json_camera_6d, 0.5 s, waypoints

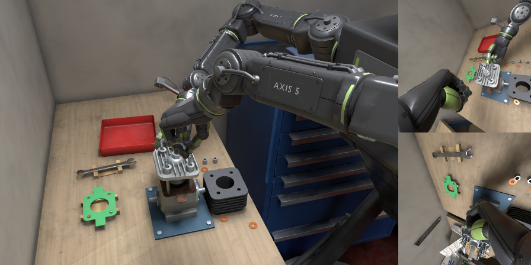R -107 29 892, -35 41 -84, -17 85 49, 0, tips -19 45 114, 20 35 79, 6 44 74, -10 40 66, -22 39 59. L -21 33 695, 1 82 57, 86 29 -43, 0, tips 15 -46 119, 24 -49 125, 3 -46 123, -10 -43 56, -22 -42 51. Base. Camera 706, 0 -82 -57
{"right": {"position": [-0.107, 0.029, 0.892], "rotation": [-0.919, -0.321, 0.228, -0.174, 0.852, 0.494], "gripper": 0.000, "thumb": [-0.019, 0.045, 0.114], "index": [0.020, 0.035, 0.079], "middle": [0.006, 0.044, 0.074], "ring": [-0.010, 0.040, 0.066], "little": [-0.022, 0.039, 0.059]}, "left": {"position": [-0.021, 0.033, 0.695], "rotation": [0.516, -0.492, 0.701, 0.857, 0.290, -0.427], "gripper": 0.000, "thumb": [0.015, -0.046, 0.119], "index": [0.024, -0.049, 0.125], "middle": [0.003, -0.046, 0.123], "ring": [-0.010, -0.043, 0.056], "little": [-0.022, -0.042, 0.051]}, "base": [0.000, 0.000, 0.000]}

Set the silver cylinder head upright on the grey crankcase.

{"right": {"position": [-0.100, 0.020, 0.894], "rotation": [-0.875, -0.442, 0.195, -0.318, 0.831, 0.456], "gripper": 0.001, "thumb": [-0.019, 0.045, 0.114], "index": [0.020, 0.033, 0.077], "middle": [0.006, 0.044, 0.075], "ring": [-0.010, 0.040, 0.066], "little": [-0.021, 0.039, 0.059]}, "left": {"position": [-0.016, 0.031, 0.694], "rotation": [0.519, -0.490, 0.701, 0.855, 0.294, -0.427], "gripper": 0.000, "thumb": [0.016, -0.049, 0.117], "index": [0.023, -0.045, 0.123], "middle": [0.005, -0.045, 0.122], "ring": [-0.010, -0.042, 0.059], "little": [-0.021, -0.040, 0.054]}, "base": [0.000, 0.000, 0.000]}
